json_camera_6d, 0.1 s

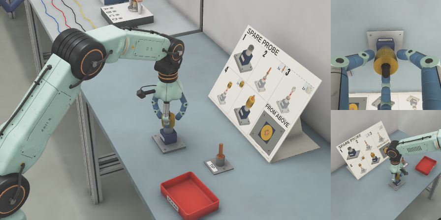R 10 26 1677, 1 82 57, 14 -57 81, 47, tips 0 -32 146, 27 15 146, -27 16 146. Camera 1066, -2 -83 -56
{"arm": {"position": [0.010, 0.026, 1.677], "rotation": [-0.990, -0.071, 0.120, 0.139, -0.565, 0.813], "gripper": 0.047, "thumb": [0.000, -0.032, 0.146], "index": [0.027, 0.015, 0.146], "middle": [-0.027, 0.016, 0.146]}}

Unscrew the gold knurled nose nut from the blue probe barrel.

{"arm": {"position": [0.010, 0.026, 1.677], "rotation": [-0.818, -0.320, 0.477, 0.574, -0.469, 0.670], "gripper": 0.047, "thumb": [0.000, -0.032, 0.146], "index": [0.027, 0.015, 0.146], "middle": [-0.027, 0.016, 0.146]}}
